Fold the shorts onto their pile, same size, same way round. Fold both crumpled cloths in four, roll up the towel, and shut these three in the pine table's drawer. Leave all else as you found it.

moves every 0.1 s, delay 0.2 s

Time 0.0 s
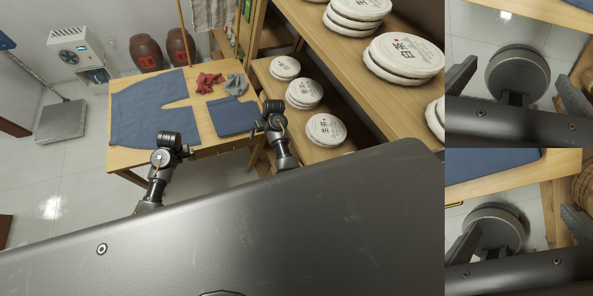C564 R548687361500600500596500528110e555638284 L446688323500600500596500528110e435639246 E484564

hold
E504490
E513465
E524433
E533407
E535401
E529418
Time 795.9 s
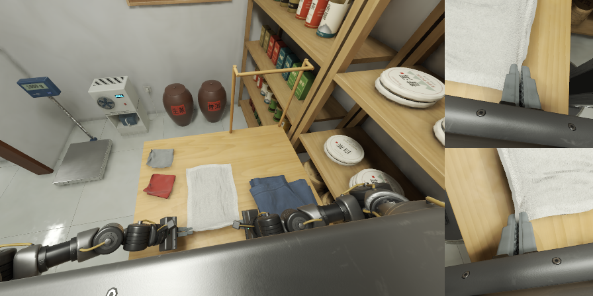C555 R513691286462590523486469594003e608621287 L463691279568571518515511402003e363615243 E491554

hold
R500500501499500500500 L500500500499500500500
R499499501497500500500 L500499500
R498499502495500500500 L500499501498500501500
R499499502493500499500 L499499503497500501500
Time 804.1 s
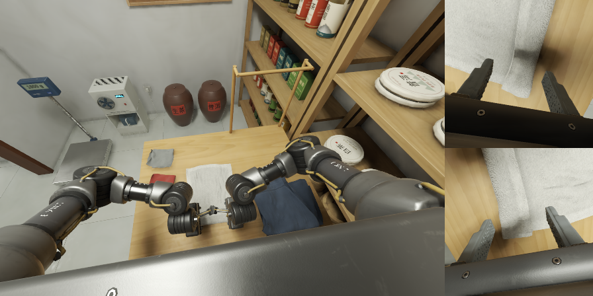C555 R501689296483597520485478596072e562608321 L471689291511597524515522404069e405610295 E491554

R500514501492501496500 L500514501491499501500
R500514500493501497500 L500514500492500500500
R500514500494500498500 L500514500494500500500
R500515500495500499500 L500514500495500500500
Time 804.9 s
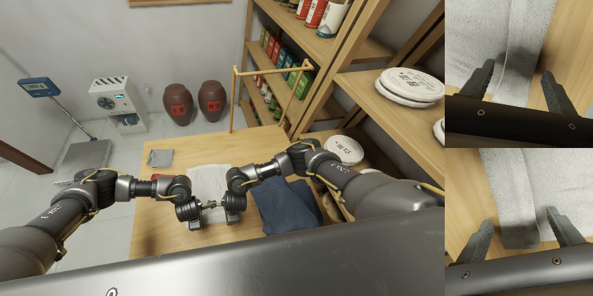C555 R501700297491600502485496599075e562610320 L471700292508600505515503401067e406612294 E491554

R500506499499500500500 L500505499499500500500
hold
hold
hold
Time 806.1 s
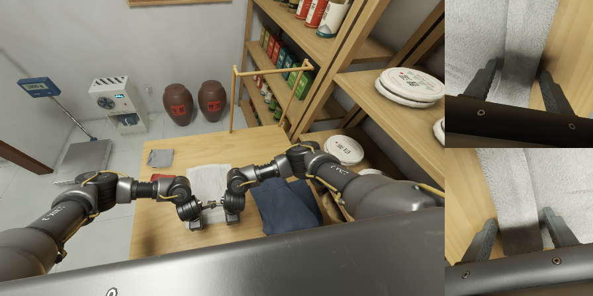C555 R502704297491600499485500599066e562612319 L471704292509600501515500401057e406613293 E491554

R500500498500500500496 L500500498500500500497
hold
R501500498500500500496 L500500498500500500496
R501500498 L501500498
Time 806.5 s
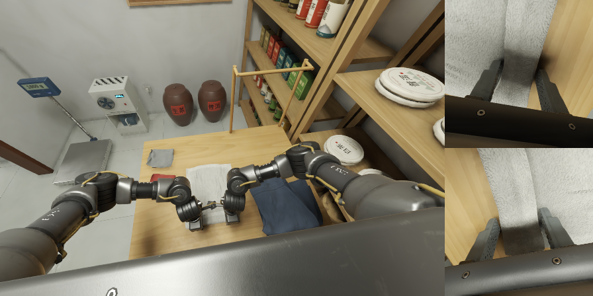C555 R501704296491600499485500599058e562612318 L471704291509600501515500401051e405614292 E491554

R501500498500500500496 L501500498500500500496
R500500498
R500500498500500500496 L500500499500500500497
R500500498 L500500498
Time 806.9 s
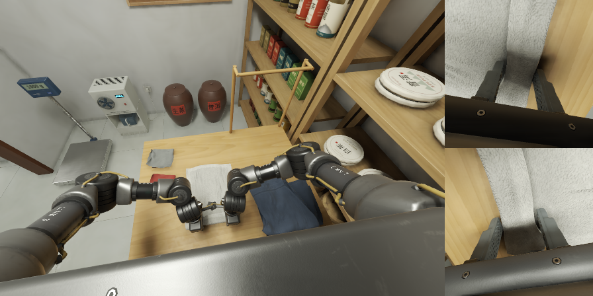C555 R502704296491600499485500599050e562612318 L471704290509600501515500401043e406614292 E491554

R500500498500500499497 L500500498500500500497
hold
R500500499 L500499499
hold
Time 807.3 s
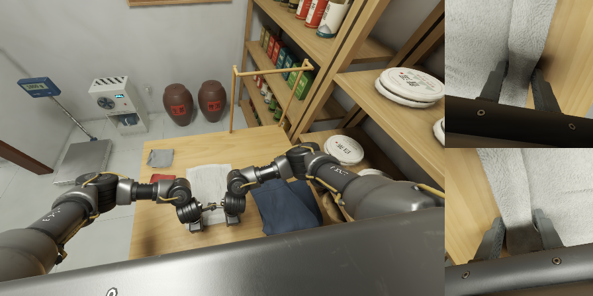C555 R502704295492600498485500599043e562612318 L471704290509600501515500401037e405614292 E491554

hold
hold
R500500500500500500497 L500500500500500501497
R500500499500500500496 L500500500500500501496
R500500499500500500509 L500500500500500500509
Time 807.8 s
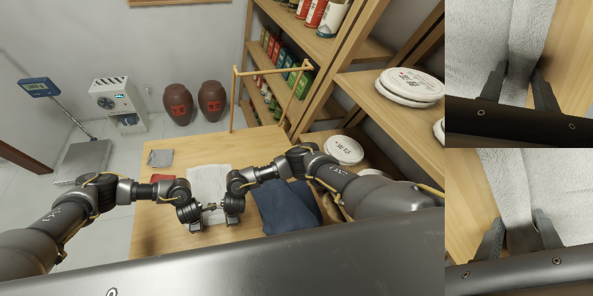C555 R502704295492600498485500599043e561612318 L471704290509600501515500401037e406614292 E491554

hold
hold
hold
hold
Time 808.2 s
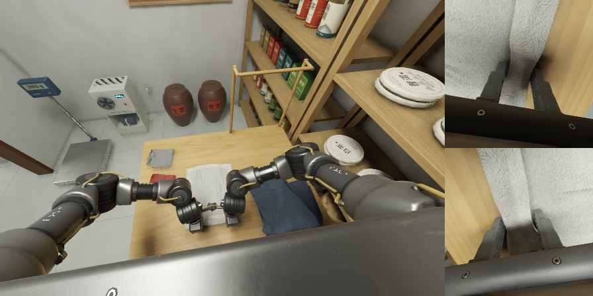C555 R502704295492600498485500599042e561612318 L471704290509600501515500401036e406614292 E491554

hold
R500495500500500501503 L500496500500500500505
R500491500500500501509e502494505 L499492500500500500514
R501485501500501502500e503491508 L499486501500500499500
R501482501500500502504e505490508 L499482501500501498505
R502481501501494504500 L498481501501506497500
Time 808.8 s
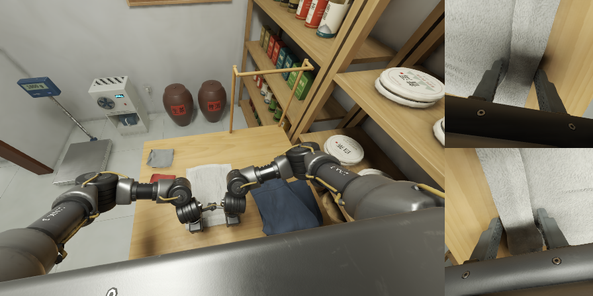C555 R502702295491600499485500599051e562612319 L471702290509600501515500401050e405614293 E491554

R502482501502488506503 L498482501503512495504
R503485501502484507500 L497485501505516494500e480488502
R504486502502482508504 L496486500505518493503
R504488502503481508500 L495488500505519493500
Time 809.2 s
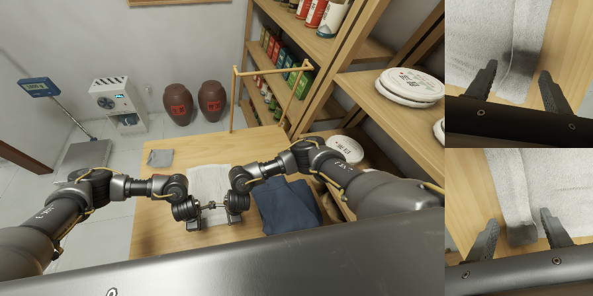C555 R502696295486599499478498598058e566608321 L470696290513599502508501400059e402610294 E491554

R505490502503481508503 L495490501505519493503
R505492502503481508500 L495492500505519493500
R505493502503481508500 L495492500505519493500
R504494502504482508500 L496494500506519494500
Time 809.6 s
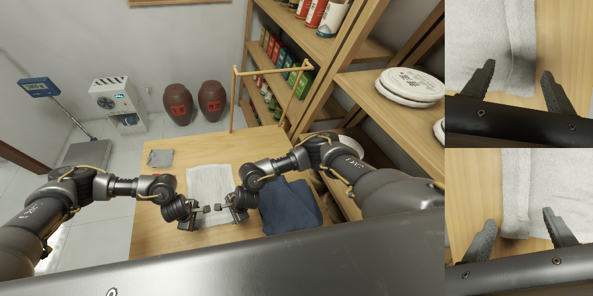C555 R504691296477597498456491590065e575605323 L468691290522597505485508402065e392606293 E491554

R503495501505482507504 L497495501507518494504
R503496502507482507500 L496497501508518495500
R503497501507481507500e518495497 L495497501509518496500
R503497501508482507500 L496497500509518496500
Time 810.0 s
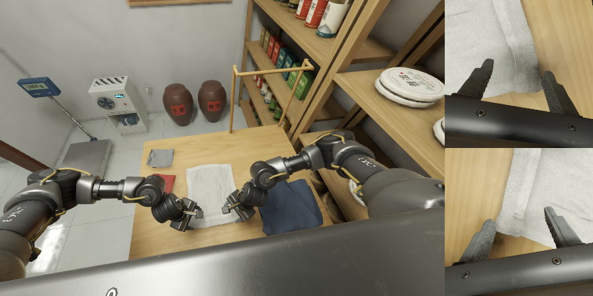C555 R505688297467594496435481574069e585602321 L467688291532595506460519411069e382604288 E491554

R503497501508482506503 L497496500509518496503
R504497501508482506500 L497497500509518496500
R503497501507482507500 L497497500510518496500e486495492
R503497501507482507500 L497498500509518495500
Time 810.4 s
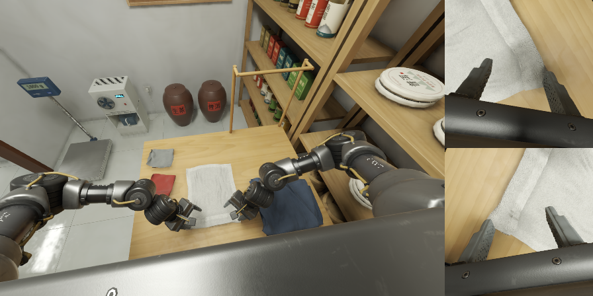C555 R507687297460592497422468554072e592601320 L465687291539592508441531425072e377602285 E491554

R502498501508482507503 L497498500509518496503
R502498501508482507500 L497498500509518496500
R502499500508482507500 L498498499509519496500
R502498500508482506500 L498499499509518496500
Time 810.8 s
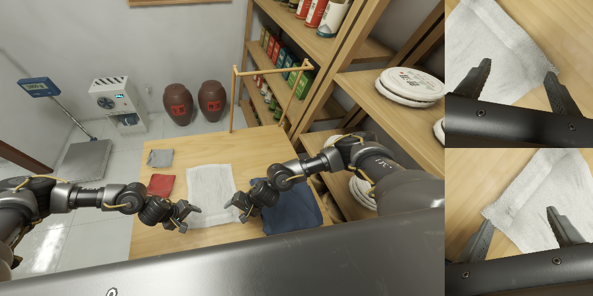C555 R508686298453588496415457530075e598600318 L464686291545589509428543446075e372601282 E491554

R502499500508482506500e507495499 L498499500510518496500
R502499501509483506500 L497500500511517496500
R502500501510484506503 L497500500512516497503
R502500501511484506500 L498500500512516497500
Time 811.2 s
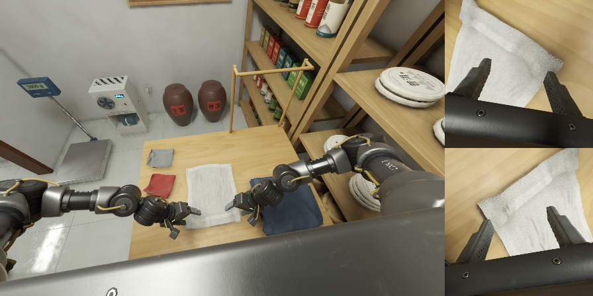C555 R508685298448585493415449508075e600599317 L463686291551586508420551467075e370600280 E491554

R502501500512484507500 L498500500513516497500
R502501500512484507500 L498501500513516497500
R502501500512484507500 L499502499513515497500
R501501501512484506500 L498501500513516497500
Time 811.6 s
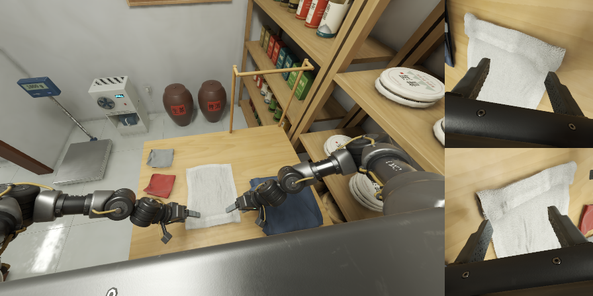C555 R509686298443582493420443482078e603598315 L462686291557582510418557493078e367599277 E491554

R502502501511484506500 L498502500513516497500
R501502501511485506500 L498502500513516498500e497498498
R502503500512484507503 L499503500513516498503
R501502499512484507500 L499502500513516497500
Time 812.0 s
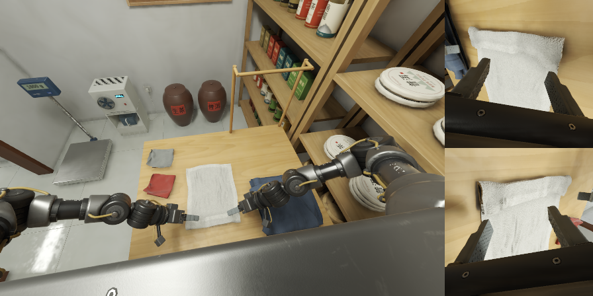C555 R509686298438578493431441458078e606598314 L462686291562578511422559520078e365600274 E491554

R501503499512484506500e501499500 L500502500513516497500
R500502499512485506500 L500502499513515497500
R500502500513485506503 L499503499514515498500
R501503500513486506503 L499503500515514499500
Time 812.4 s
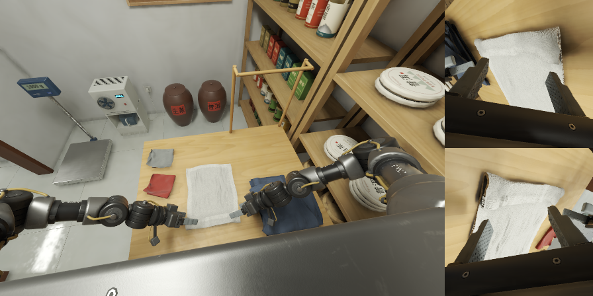C555 R510687298432573491450445433078e607598313 L461687291567573511432555549081e364599273 E491554

R500503500514486505500 L500503500515514499500
R500504500514487505500 L500503500515513499500
R500504500515486505500 L500504500515514499500
R500504500515487506500 L500504500516513499500
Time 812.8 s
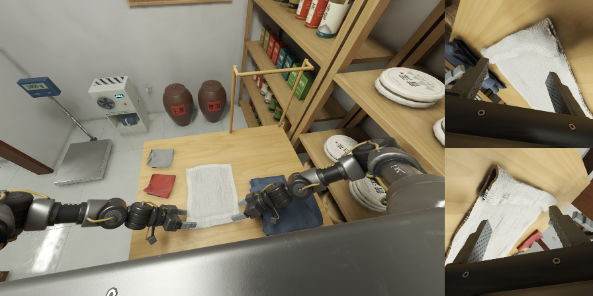C555 R510688298429570490468455417081e607599312 L461689291570570511444545570081e364600272 E491554

R500504500515486506500 L500504500516514499500
R500505500514487505500 L500505499515513499500e502501502
R500505500514486505500 L500504500515514499500
R500505500514487505500e501506495 L500505500515514499500
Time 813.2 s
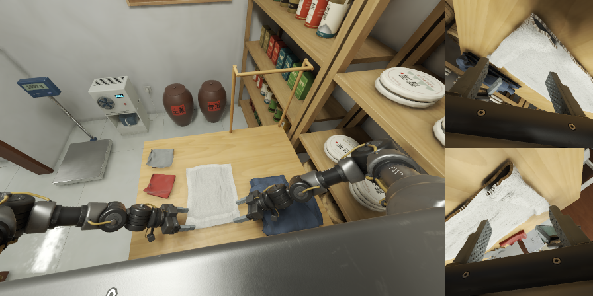C555 R510690298426567491484469406081e607600311 L461690291573567513457531585081e365601272 E491554

R500505500515487505500 L500505500515513499500
R500504499513488505500 L501505500514512499500
R500504499511490504500 L500504499512510499500
R500503500508493503500 L500503500509507500500
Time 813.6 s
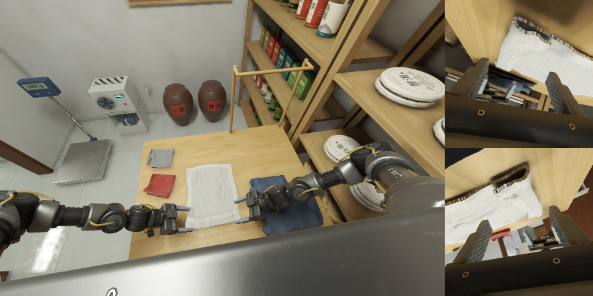C555 R510692298424564490503487401081e607602310 L461692290576564512474513596081e366601273 E491554

R500502500505495502500 L500502500506505500500
hold
R500500500501499500500
R500500500
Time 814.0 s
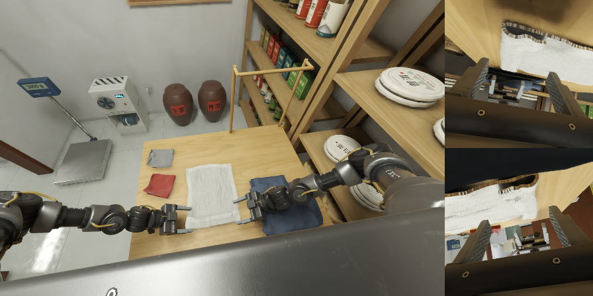C555 R510693298422561488514499401081e606603310 L461693290578562512484501599081e367602273 E491554

hold
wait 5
R499501500 L500501499
R498502499500500500497 L501502499500500500497
R497504498 L502504498
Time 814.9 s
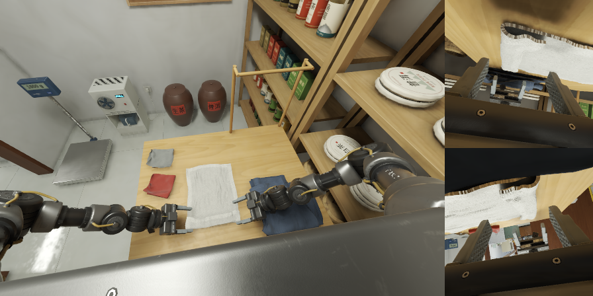C555 R510693298422562488515500401081e606603310 L461693290578562512485500599081e367602273 E491554

R496505497 L503505498
R495507496 L503507498
R495508496500500500496 L503508498500500500496
R496509497 L502509498
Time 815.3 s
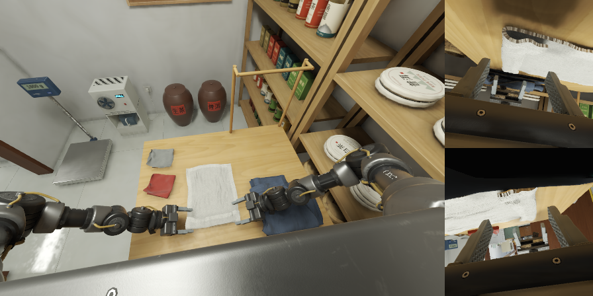C555 R509695297422562488515500401078e604604310 L462695290578562512485500599078e368604273 E491554

R498510498 L502509498
R499510499 L501510500
R500510499500500500497 L501510500500500500497
R500509500 L500509500
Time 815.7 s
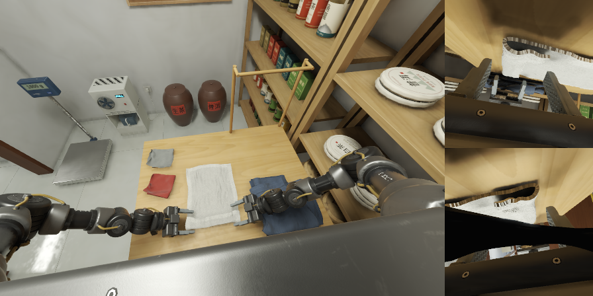C555 R508698296422562488515500401074e603607309 L463698289578562512485500599074e369606273 E491554

R500508500 L500508500
R500506500 L500506500
R500504500 L500504500
R500502500 L500502500
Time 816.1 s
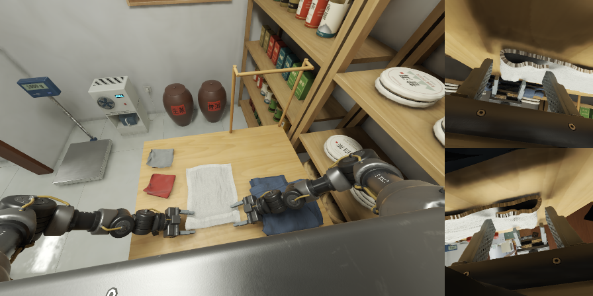C555 R507701296422561488515500401071e601609308 L463701289578562512485500599071e371608272 E491554

hold
hold
hold
R500500499500500500497 L500500499500500500497
hold
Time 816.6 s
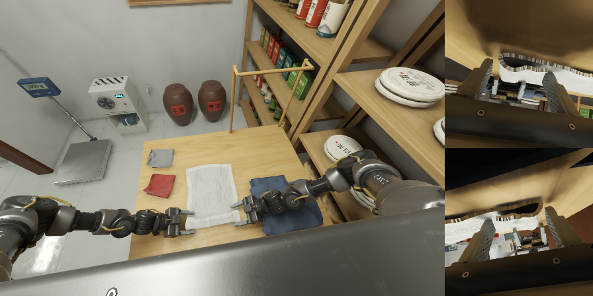C555 R507702296422561488515500401071e601609308 L463702289578562512485500599071e372609272 E491554

R500500499500499500495
R500500499 L500500499
R500500498500500500495 L500500498500500500493
R501500498 L500500497
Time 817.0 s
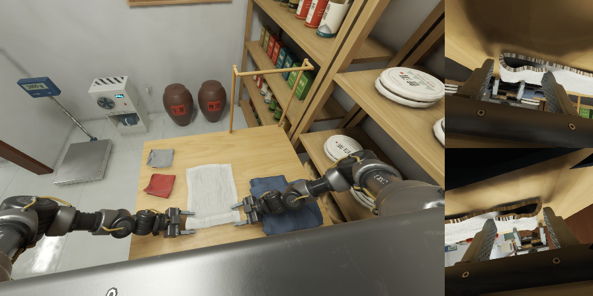C555 R507702296422561488515500401066e601609308 L463702289578562512485500599068e372609272 E491554

R501500497500500500496 L500500497500500500496
hold
R500500497500500500495 L501500498500500500495
R500500497 L501500498
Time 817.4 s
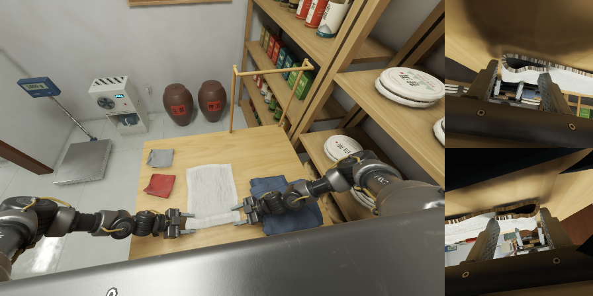C555 R508702295422562488515500401057e601610308 L463702288578562512485500599057e371609272 E491554

R501500497500500500495 L501500497500500500495
R501500498 L500500497
R501500498501500500496 L500500497500499500496
R500500497 L500500498
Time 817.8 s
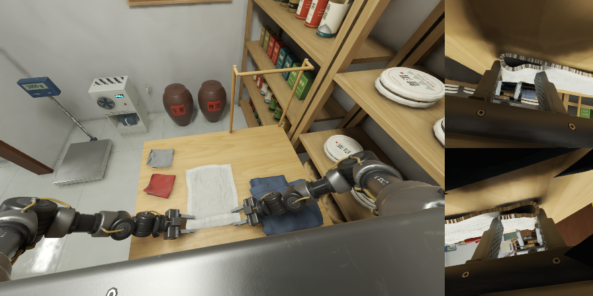C555 R508702294422561488515500401047e601610307 L464702287578562512485500599047e371609272 E491554

R500500497500500500495 L500500498500500500495
R500500498 L500499498
R501500498500500500497 L500500498500500500497
L500500498
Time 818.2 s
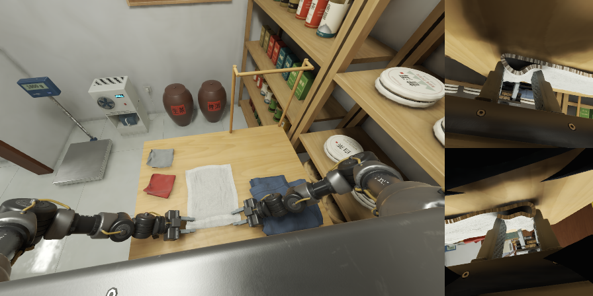C555 R508702293422562488515500401038e601610307 L464702287578562512485500599038e371609271 E491554

R501500498
R500500499
hold
R500500500500500500497 L500500500500500500497
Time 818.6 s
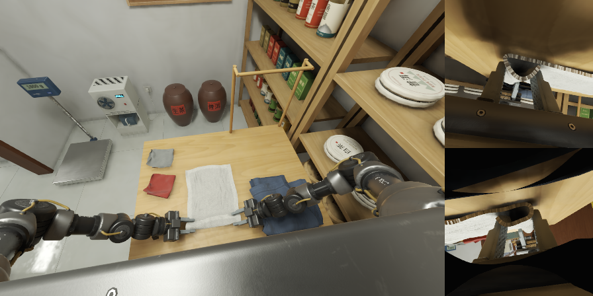C555 R508702293422562488515501401035e602610306 L464702286578562512484500599035e371609270 E491554

R500500500500500500496 L500500500500500500509
hold
R500500499500500500503
hold
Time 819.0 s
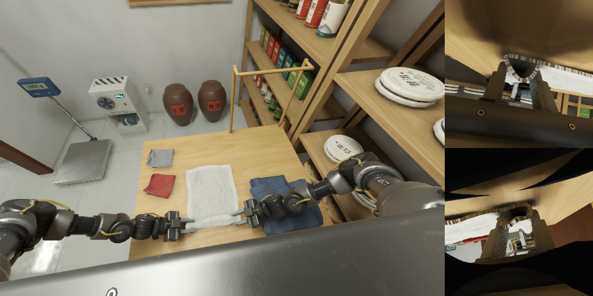C555 R508702293422562488515501401031e602610306 L464702286578562512484500599034e371609270 E491554

hold
hold
hold
hold
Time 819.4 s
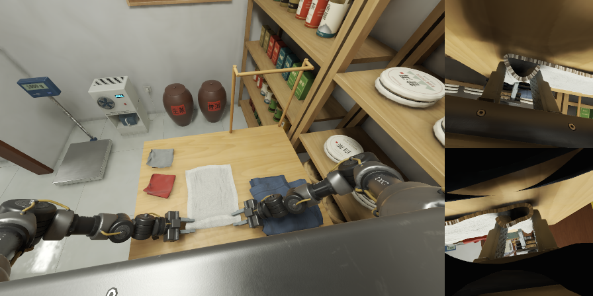C555 R508702292422562488515501401034e602610306 L464702286578562512484500599034e371609270 E491554

hold
R500500500500500500497 L501500499500500500497
R500500500500500500509 L501500499500500500509
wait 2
R500500500500500500497 L500500500500500500497
hold
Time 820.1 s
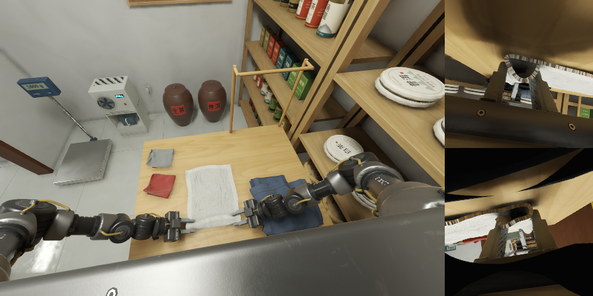C555 R508702292422562488515501401033e602610306 L464702286578562512484500599033e371610270 E491554

L500500499
hold
hold
hold
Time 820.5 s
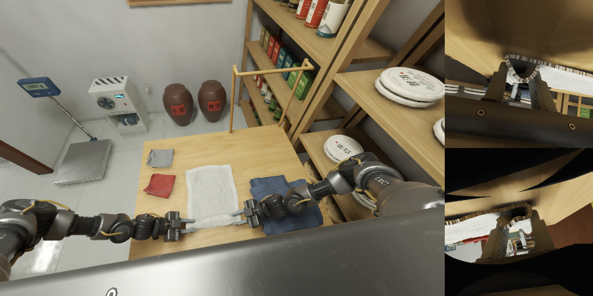C555 R508702292422562488515501401030e602610306 L464702286578562512484500599030e371610270 E491554

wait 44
R500500499500500500495 L500500500500500500496
L500500499
R500500499500500500492 L500500499500500500492
R500500499 L500500498
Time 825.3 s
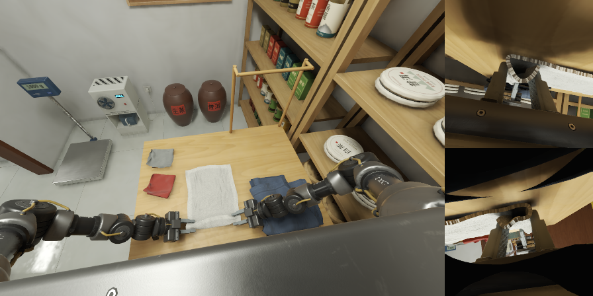C555 R508702292422562488515501401025e602610306 L464702285578562512484500599026e371610270 E491554

R500500499499500500494 L501500498500500500495
R501500499 L501500498
R501500499
hold
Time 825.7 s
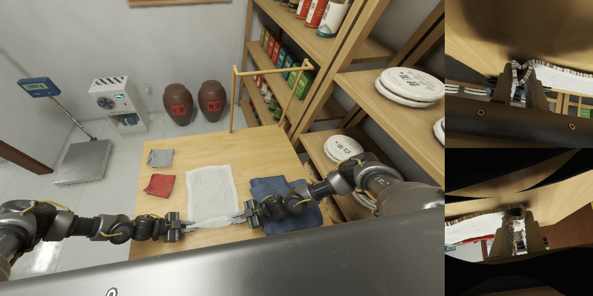C555 R508702292422561488515500401016e602610306 L464702285578562512484500599017e371610270 E491554

R500500499500500500497 L500500499500501500497
hold
L500501499
hold
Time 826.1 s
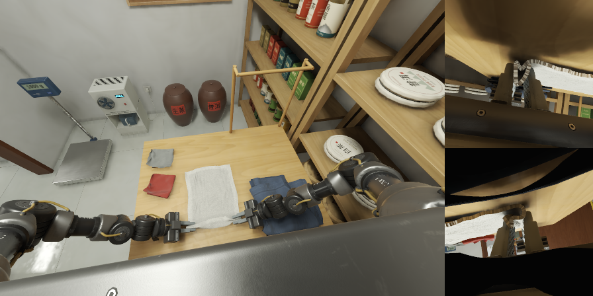C555 R508702292422561488515500401014e602610306 L464702285578561512485500599015e371610270 E491554

R500500500500500500497 L500500499500500500497
R500500500500500500496 L500500499500500500508
R500500500500500500495 L500501499500500500492
L500501500500500500494
R500500500500500500497
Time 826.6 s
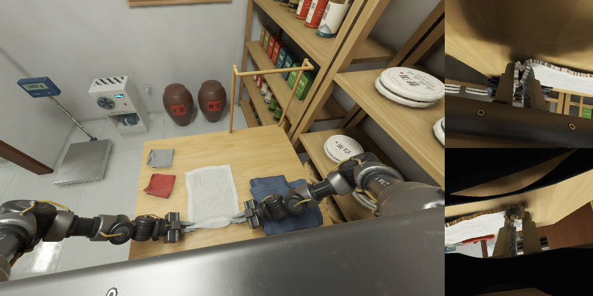C555 R508702292422561488515500401007e602610306 L464702284578561512485500599014e371610270 E491554

L500501500500500500497
hold
L500501500500500501497
L500501500500500501497
hold
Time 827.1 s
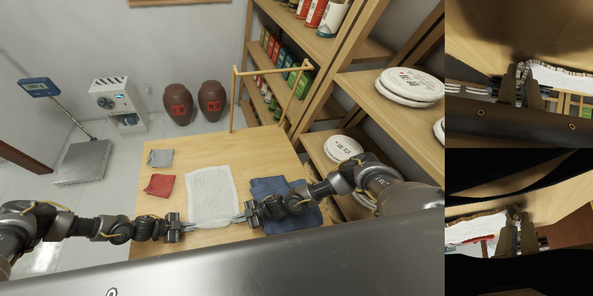C555 R508702292422561488515499401007e602610306 L464702284578561512485500599008e371610270 E491554

hold
hold
R500496500500500501500 L500497500499499499500
R500490501499500503500 L499492501499499497500
R500483502498501505500 L499484502499499494500
